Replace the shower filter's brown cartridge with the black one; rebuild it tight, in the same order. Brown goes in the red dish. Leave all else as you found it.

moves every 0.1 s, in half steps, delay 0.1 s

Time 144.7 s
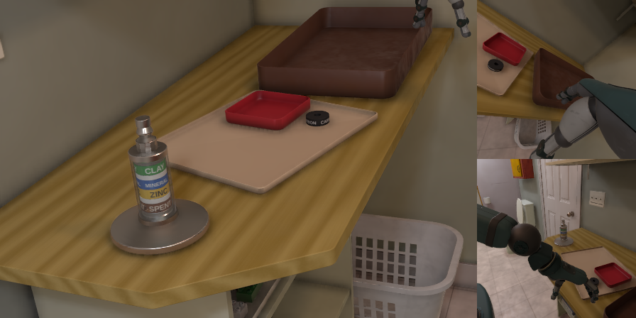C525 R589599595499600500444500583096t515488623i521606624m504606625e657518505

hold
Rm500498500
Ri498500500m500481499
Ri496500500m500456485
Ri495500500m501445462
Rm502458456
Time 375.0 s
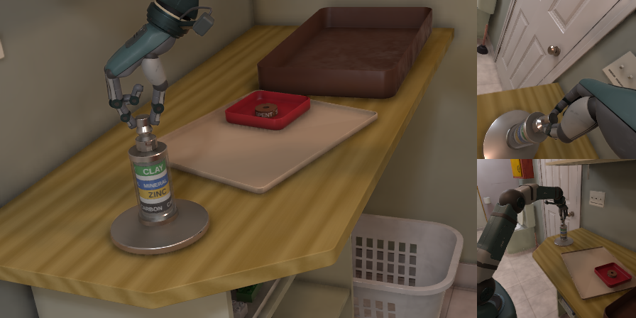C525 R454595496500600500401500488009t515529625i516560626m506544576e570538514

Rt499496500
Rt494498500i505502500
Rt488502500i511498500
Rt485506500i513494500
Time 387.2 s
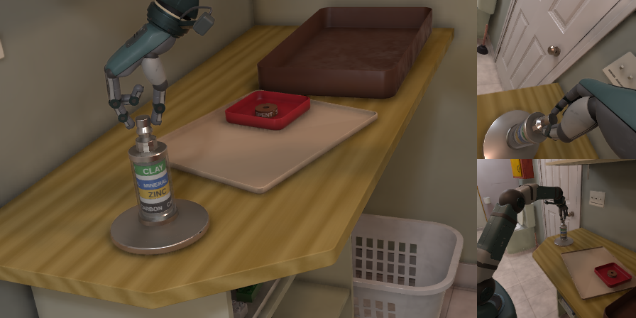C525 R454594496500600500401500488014t514526625i516565626m506544577e570538514

Rt486507500i513493500
Rt491508499i509492499
Rt499509500i502492499
Rt506510500i496491498
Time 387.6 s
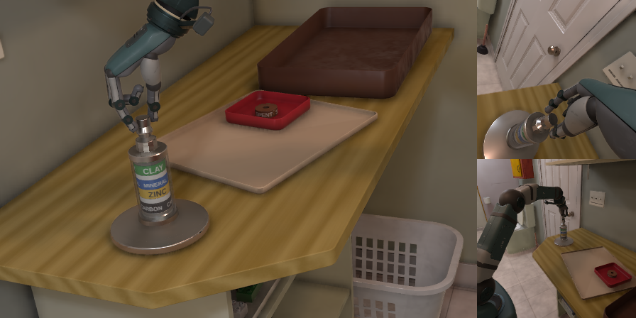C525 R454595496500600500401500488004t500532625i530558626m506544577e570538514

Rt509511499i494490497
Rt510506500i495492498
Ri495493497
Rt510505499i495493497
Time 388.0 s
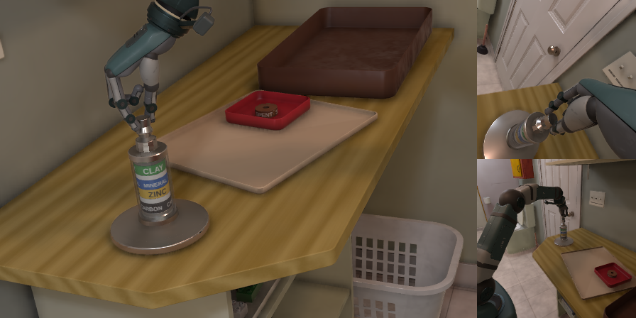C525 R454595496500600500401500488000t503535625i527556626m506544577e570538514

Rt510506498i494493496
Rt511507498i494493497
Rt511508498i494492497
Rt511509498i495492497
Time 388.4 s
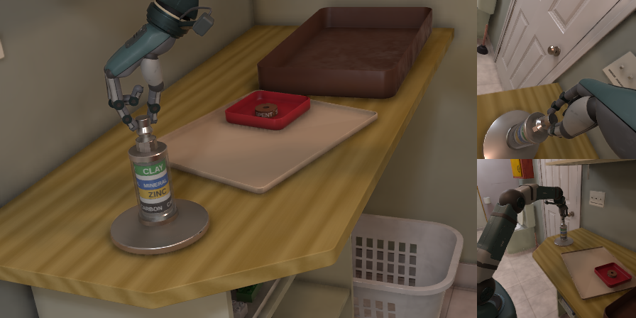C525 R454595496500600500401500488005t507531625i522559626m506544577e570538514

Rt511510497i496491497
hold
Rt504500499i498501499
Rt502497500i499504500
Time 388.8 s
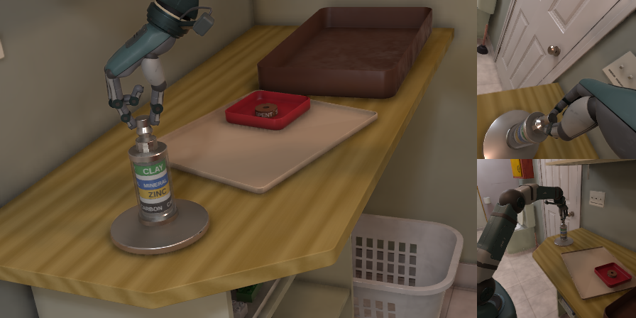C525 R454595496500600500401500488008t514529625i516560626m506544577e570538514

Rt501497500i500505500
Rt497498500i504503500
Rt491501500i510499500
Rt486505500i513495500
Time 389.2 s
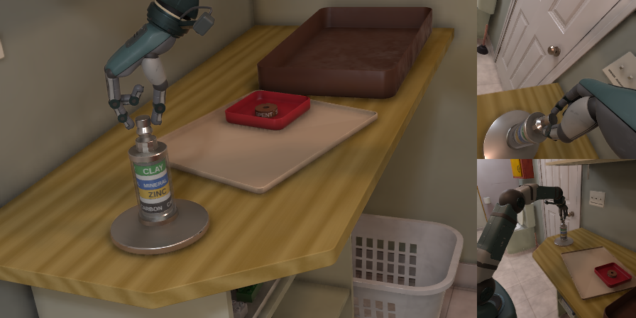C525 R454595496500600500401500488014t513526625i518565626m506544577e570538514

Rt487508500i511493500
Rt495509499i505492499
Rt504510499i498491498
Rt509511499i494489497
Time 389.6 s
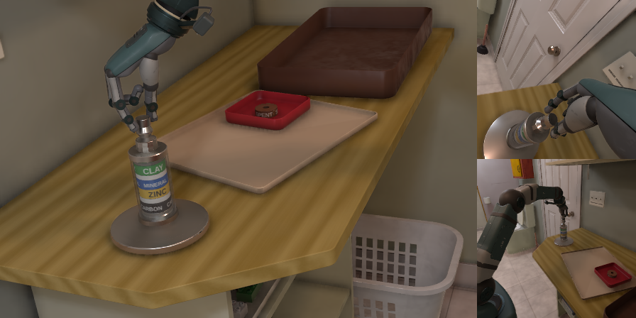C525 R454595496500600500401500488002t500534625i530557626m506544577e570538514

Rt510506500i494492498
hold
Rt510505499i495493497
Rt510506499i495493497
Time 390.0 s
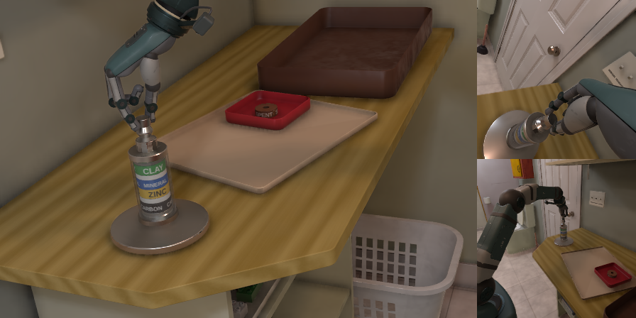C525 R454595496500600500401500488000t503535625i527556626m506544577e570538514

Rt510506498i494493496
Rt511508498i494493497
Rt511509497i494492496
Rt511510497
